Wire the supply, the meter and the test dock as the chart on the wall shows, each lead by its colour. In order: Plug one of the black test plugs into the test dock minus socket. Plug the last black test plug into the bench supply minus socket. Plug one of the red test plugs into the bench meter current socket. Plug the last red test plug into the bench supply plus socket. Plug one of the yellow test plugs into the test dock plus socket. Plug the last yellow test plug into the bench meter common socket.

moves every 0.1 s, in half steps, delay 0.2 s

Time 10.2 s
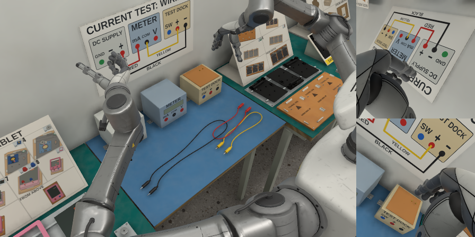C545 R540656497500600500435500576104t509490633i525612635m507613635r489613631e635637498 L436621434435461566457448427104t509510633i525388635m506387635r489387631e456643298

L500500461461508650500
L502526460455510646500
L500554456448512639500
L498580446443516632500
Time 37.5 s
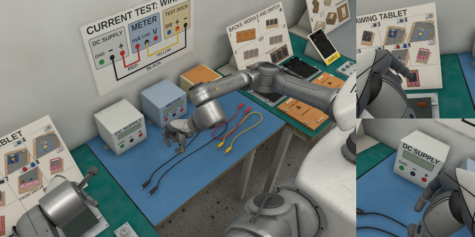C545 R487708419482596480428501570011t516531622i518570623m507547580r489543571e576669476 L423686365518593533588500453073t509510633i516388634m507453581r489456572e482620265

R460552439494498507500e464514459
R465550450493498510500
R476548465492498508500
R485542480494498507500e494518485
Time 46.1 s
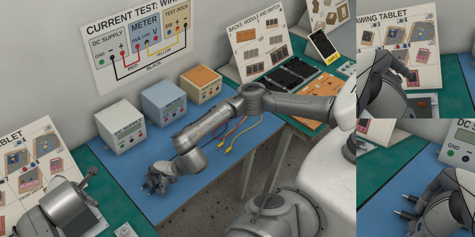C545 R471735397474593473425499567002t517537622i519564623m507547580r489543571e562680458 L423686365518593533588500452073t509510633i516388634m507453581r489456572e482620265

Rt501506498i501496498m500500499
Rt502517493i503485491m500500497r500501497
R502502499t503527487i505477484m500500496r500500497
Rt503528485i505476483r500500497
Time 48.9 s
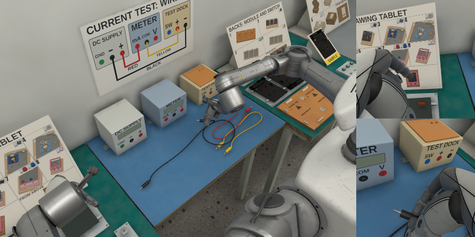C545 R522719470460591492514515598000t518541622i519561623m507549567r488546560e608665495 L423686365518592533588500452073t509510633i516388634m507453581r489456572e482620265

R567504587496530502500t501513494
R567502588498528501500t501513494
R567502588498528501500t501513495m500500501r500500501
R566502585496530502500t501513495
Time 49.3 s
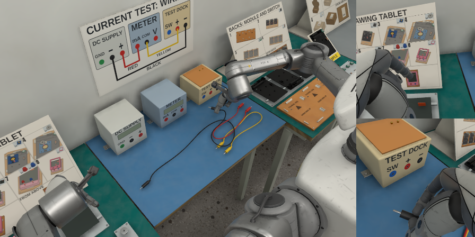C545 R537720491459591498536519591000t518540622i519561623m507549567r488547559e628664499 L423686365518592533588499453073t509510633i516388634m507453581r489456572e482620265

R559504583496530502500t501513495
R552506578496530502500t501513494
R532512567496532502500t501513494
R513516553496532502500t501513494
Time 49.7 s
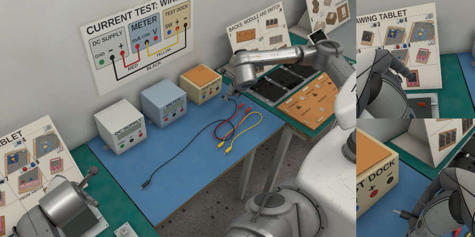C545 R549721509458591504555522581000t518540622i519561623m507549567r488547560e640662499 L423685365518593533588500453073t509510633i516388634m507453581r489456572e482620265

R495520539499528503500t501515494i502487493
R486520528499524503500t501518492i503484491
R486514517499518503500t502520490i504482489
R491506510501512502500t502523489i504479487
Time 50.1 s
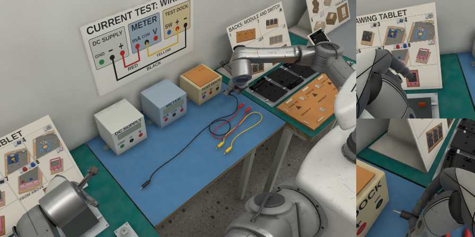C545 R549725518458590510569524569000t518540622i519561623m507549567r488547560e638664499 L423686365518593533588500453073t509510633i516388634m507453581r489456572e482620265

R497502503t502522489i502480487
Rt501517493i502485492m500500499r500500499
Rt501513495i501488494
Rt501513495
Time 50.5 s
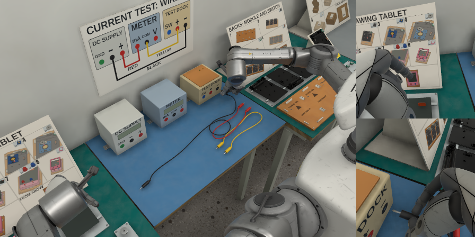C545 R547726520458590513573525563000t518541622i520561623m507549568r488547560e634666499 L423686365518593533588500452073t509510633i516388634m507453581r489456572e482620265

Rt501513494r500500501
Rt501513494m500500501
Rt501513494
Rt501513495
Rt501513495
Rt501513495
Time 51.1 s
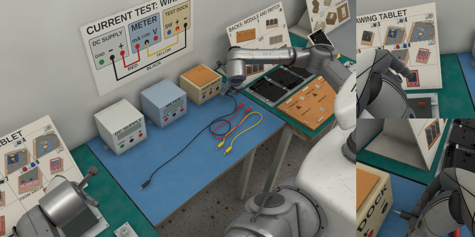C545 R547726520458590513573525563000t518540622i519561623m507549567r488547560e634666499 L423686365518593533588500453073t509510633i516388634m507453581r489456572e482620265

Rt501513495
Rt501513495
Rt501513494
Rt501513494
Rt501513494
Rt501513495
Rt501513495
Rt501513495
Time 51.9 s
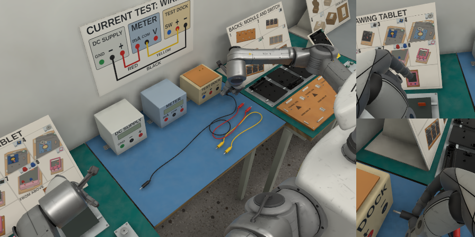C545 R547726520458590513573525563000t518541622i519561623m507549568r488547560e634666499 L423686365518593533588500453073t509510633i516388634m507453581r489456572e482620265

Rt501513495
Rt501513495
Rt501513495
Rt501513495
Rt501513494
Rt501513494
Rt501513494
Rt501513495
Rt501513495
Rt501513495
Rt501513494
Rt501513494
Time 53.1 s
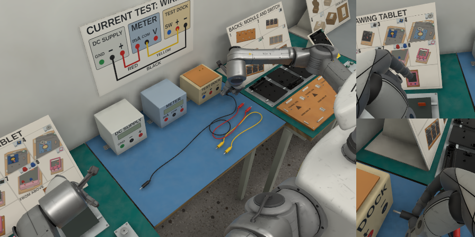C545 R547726520458590513573525563000t518541622i519561623m507549568r488547560e634666499 L423686365518593533588500453073t509510633i516388634m507453581r489456572e482620265

Rt501513494
Rt501513494
Rt501513494
Rt501513494
R501498502498502501500t501513494
R497498503497502499500t501513494
R494498507497502499500t501513494
R493498510497502499500t501513494
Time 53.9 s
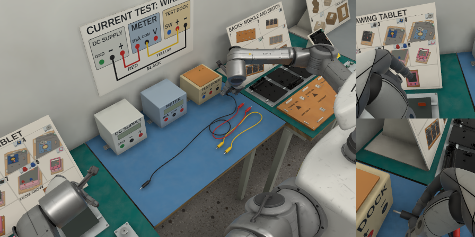C545 R547726520458590513573525563000t518540622i519561623m507549568r488547560e634666499 L423686365518593533588500453073t509510633i516388634m507453581r489456572e482620265

R491498510497502499500t501513494
R491498510t501513495
R493498510t501513495
R495498509t501513494
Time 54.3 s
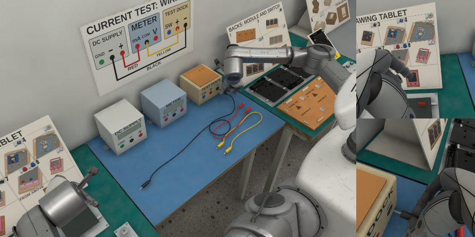C545 R545726522459591512575526561000t518540622i519561623m507549568r488547560e631666499 L423686365518593533588500453073t509510633i516388634m507453581r489456572e482620265

Rt501513494
R500498504t501516493i503485492
Rt502519492i504483490
Rt502522490i504480488
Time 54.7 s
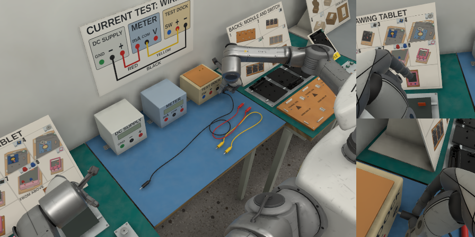C545 R544726523460591511575526561000t518540622i519561623m507549568r488547560e630666498 L423685365518593533588500452073t509510633i516388634m507453581r489456572e482620265

Rt502524488i505478486
Rt503527486i506476483
Rt503528485i506474482
Rt503528485
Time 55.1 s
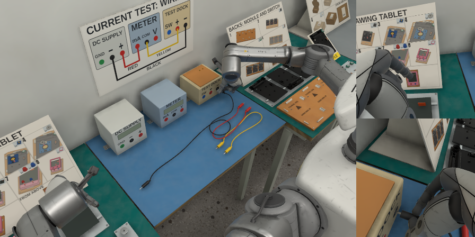C545 R544726523459591512575526561000t518541622i519561623m507549568r488547560e630666498 L423686365518593533588500453073t509510633i516388634m507453581r489456572e482620265

Rt503528485
Rt503528485
Rt503528485
Rt503528485
Rt503528485
Rt503528485
Rt503528485
R498498505t503528485
R493498510t503528485
R492498512t503528485
R492498512t503528485
R489498516t503528485i506475482
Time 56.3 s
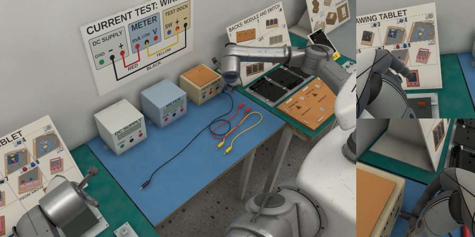C545 R543726524460591511575526561000t518541623i519561623m507549568r488547560e629666498 L423685365518593533588500453073t509510633i516388634m507453581r489456572e482620265

R488498518t503528485
Rt504528485
R494498511503500501500t504528485i506475483
Rt504528485
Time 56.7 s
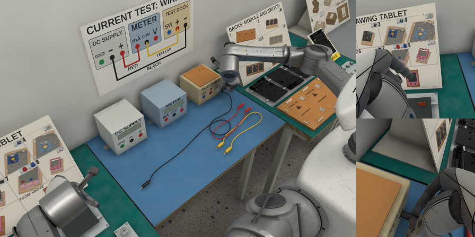C545 R542726525460591511575526561000t518541622i519561623m507549568r488547560e628667498 L423685365518593533588500452073t509510633i516388634m507453581r489456572e482620265

Rt504528485
Rt504528485
Rt504528485
Rt504528485
Rt504528485
Rt504528485
Rt504528485
Rt504528485
Rt504528485
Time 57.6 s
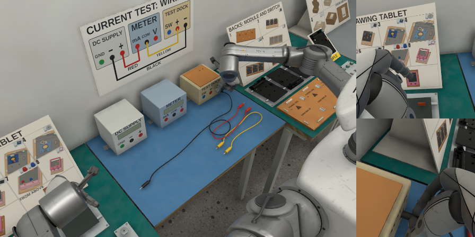C545 R542726525460591512575525561000t518541622i519561623m507549568r488547560e627667498 L423685365518593533588500452073t509510633i516388634m507453581r489456572e482620265

Rt504528485
Rt504528485
Rt504528485
Rt504528485
Rt504528485
Rt504528485
Rt504528485
Rt504528485
Rt504528485
Rt504528485
Rt504528485
Rt504528485
Rt504528485
Rt504528485
Rt504528485
Rt504528485
Rt504528485
Rt504528485
Rt504528485
Rt504528485
Rt504528485
Rt504528485
Rt504528485
Rt504528485
Rt504528485
Rt504528485
Rt504528485
Rt504528485
Rt504528485
Rt504528485
Rt504528485
Rt504528485
Rt504528485
Rt504528485
Rt504528485
Rt504528485
Rt504528485
Rt504528485
Rt504528485
Rt504528485
Rt504528485
Rt504528485
Rt504528485
Rt504528485
Rt504528485
Rt504528485
Rt504528485
Rt504528485
Rt504528485
Rt504528485
Rt504528485
Rt504528485
Rt504528485
Rt504528485
Rt504528485
R495496509t504528485
R502496504t504528485
R505496498t504528485
R507496495t504528485
Rt502522490i504480488
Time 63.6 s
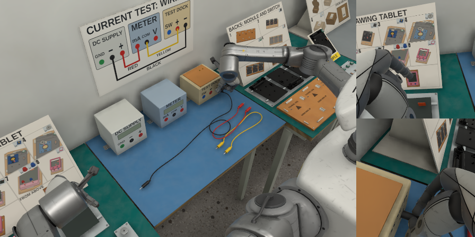C545 R542726525460591512575525562000t518541622i519561623m507549568r488547560e628666498 L423686365518593533588500453073t509510633i516388634m507453581r489456572e482620265

Rt501508497i502493496
R504498498t500499500i499500500
Ri499501500
Rt500499500
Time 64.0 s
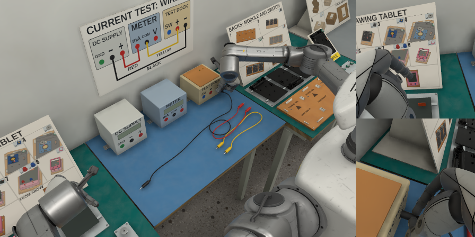C545 R542726525460591512575525561000t518541623i520561623m507549568r488547560e629666498 L423686365518593533588499453073t509510633i516388634m507453581r489456572e482620265

R502498499t500499500i500501500
Lt501496501i500507502
R504494500498500501500t499495499i499504499 Lt501493501i500510502
R507488497t499493499i499508499m500499505r500498505 Lt502490501i500513501
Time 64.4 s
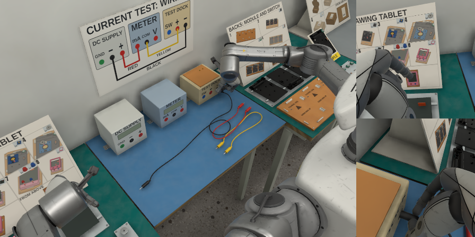C545 R542726525460591512575525562001t518539623i519563624m507549568r488547560e629666498 L423686365518593533588500453073t509510633i516388634m507453581r489456572e482620265

R517478490499498498500i499506500m500499506r501497507 Lt502490500i500511500
R526468480499492498500m500500506r501499506 Lt502490499i500509497
R535460465502484499500m500500506r500499505e541482504 Lt502491497i500509494
R535456452504476498500m500499506r500499504e545484502 Lt502491494i500510491
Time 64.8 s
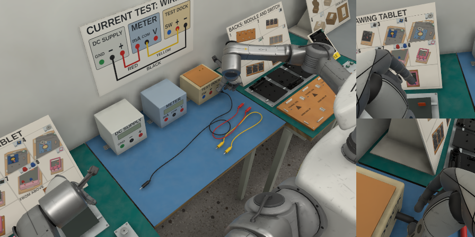C545 R544723523460591511574525562010t517532622i518570623m507548572r489545566e630665499 L423686365518593533588499452053t511498634i516403636m507453581r489456572e482620265

R520464436503470497500m500500502r500498504e531486502 Lt502491492i500510491
R498474426503466497500m500500502e507484501 Lt502490491i500510494
R469486420503466497500m500500502r500500501e474496501 Lt502490494i501510497
R445496415503466497500m500500502 Lt502490496i501510499
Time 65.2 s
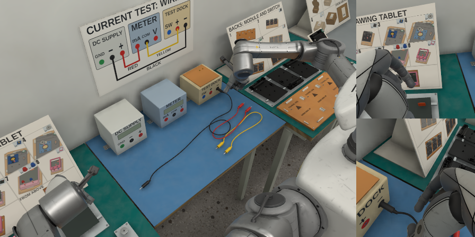C545 R549715512459591506562523575011t517532622i518570623m507548578r489543571e638661499 L423685365518593533588500453034t513486627i516417625m507453581r489456572e482620264

R433502413503466497500m500500502 Lt501493499i501506500
R431502412504466498500 Lt501495500i501505500
R429500413504468500500 Lt501497500
R429502413504468500500 Lt501496500i500503500
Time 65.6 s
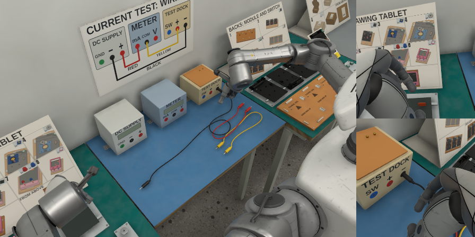C545 R536715492461592498539518590011t517532622i518570623m507547580r489544571e626661499 L423686365518593533588499452018t515475622i518427624m507453580r489456572e482620265

R429502413504466500500 Lt501496500
R431504412504466500500 Lt500499500
R429502413504466500500 Lt500495499i501506498m500500499r500500499
R429502413503468501500 Lt500498500i500500499m500499500r500501500
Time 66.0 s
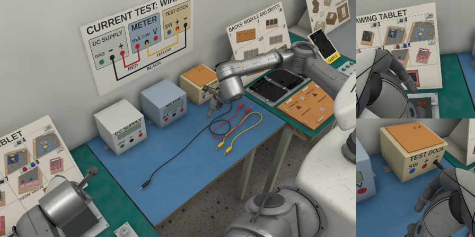C545 R523716476463593493520515597011t517532622i518570623m507547580r489544571e613662496 L423686365518593533588500452013t516471622i518430624m507453580r489456572e482620265

R429500413503468503500 Li500499500
R429502413503466503500e426508465
R431502412505466502500e426510461
R430502415505468502500e429510459 Lr500499500
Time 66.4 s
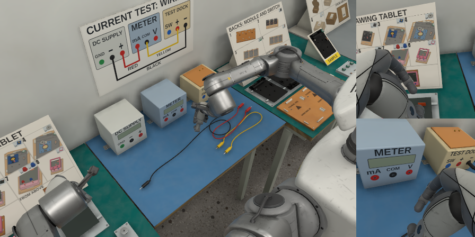C545 R507716457465593487496512599011t517532622i518570623m507547580r489544571e597662491 L423686365518593533588500452011t517469622i518430623m507453580r489457572e482620265

R430500415503468503500
R429502413503466503500
R429502413504466505500
R429502413504468505500
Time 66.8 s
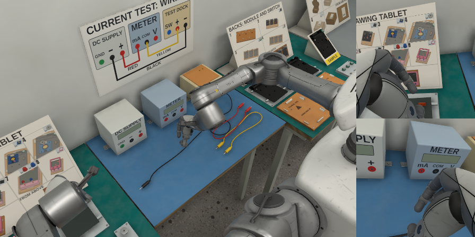C545 R492717438468593482473509596011t517531622i518570623m507547580r489544571e581664482 L423686365518593533588500453011t516469622i518430624m507453580r489456572e482620265

R432502414502468505500
R433504418502466505500e448510446
R440512428502466505500e460518454
R450520441502466505500e474522466
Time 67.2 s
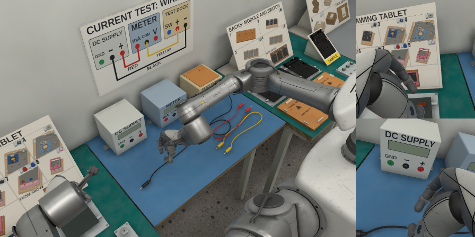C545 R477719420471593478450505587011t517531622i518570623m507547580r489544571e568663471 L423686365518593533588500453011t516469622i518430624m507453580r489456572e482620265

R465530461502468505500
R479534477502472505500
R490528487500480504500
R496518495500488504500
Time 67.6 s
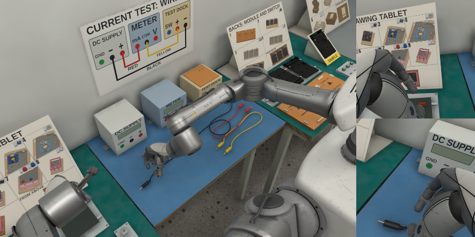C545 R468724408475593474431502573011t517531622i518570623m507547580r489544571e562666463 L423686365518593533588500453011t516469622i518430624m507453580r489456572e482620265

R500508500
hold
hold
hold
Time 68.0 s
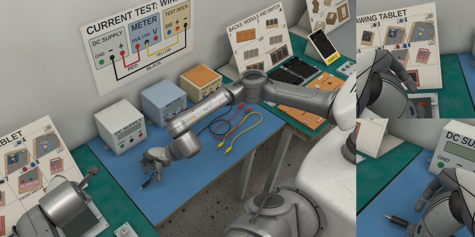C545 R466728407475593472426500567011t517531622i518570623m507547580r489544571e562669462 L423686365518593533588500452011t516469622i518430624m507453580r489456572e482620265

R497504497
R491512491
R489520485
R489524485
R493524490
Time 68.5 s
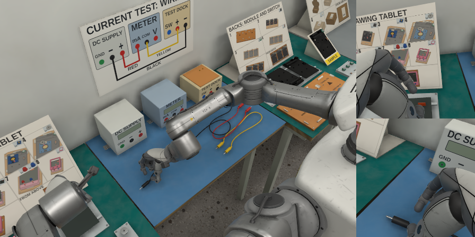C545 R465729406475593472426500567011t517531622i518570623m507547580r489544571e561670461 L423686365518593533588500453011t516469622i518430624m507453580r489456572e482620265

R499520498t500501500i500499500
R502514499t501504500i501495500
R502508499
R504504498t501504500i501495500
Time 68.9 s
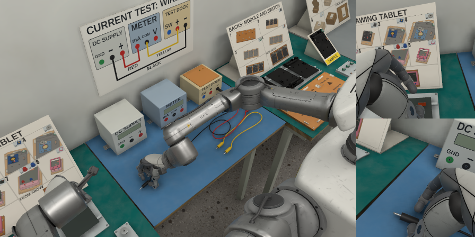C545 R463734404475593472426500567011t517532622i518570623m507547580r489544571e560673458 L423686365518593533588500453011t516469622i518430624m507453580r489456572e482620265

Rt500504500i500495500
Rt501504500
Rt500504500i500496500
Rt500504499i501496498
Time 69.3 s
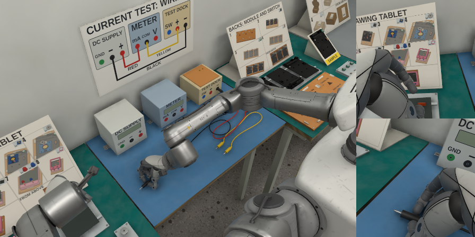C545 R463736404475593472426500567003t517536622i519564623m507547580r489544571e560674458 L423686365518593533588500452011t516469622i518430624m507453580r489456572e482620265

Rt501514494i503485492m500500497r500500498
Rt502524489i505476485r500500497
Rt502521491i504480488m500500496r500500497
R502494499t501516494i503485492m500500497r500500497
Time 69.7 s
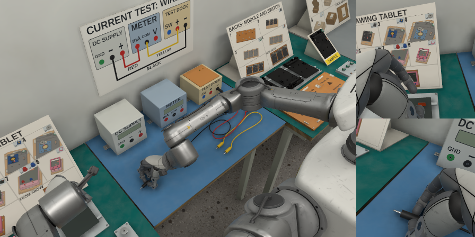C545 R463736404475593472426500567000t518539622i519562623m507547580r489544571e560674458 L423686365518593533588500452011t516469622i518430624m507453580r489456572e482620265

R502490499498502501500t501512496i502489495m500500497r500500497
R503484501497506499500t501512496m500500497r500500497
R503478501497512497500t501512496m500500497r500501497
R502474499495520493500t501512495m500500497r500501497
